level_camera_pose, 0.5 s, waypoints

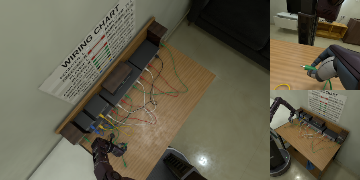R -68 1116 -85, 40 87 30, 61 0 -79, 2, tips 14 28 104, 14 48 106, 5 38 54, -9 35 48, -18 35 44. Base. Camera 1240, 0 97 24, 100 0 0
R483779229540587530561500421002t500500500i500500500m500500500r500500500l500500500 B500500500

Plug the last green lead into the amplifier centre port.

R482779236525587543586500449000t500508498i501491497
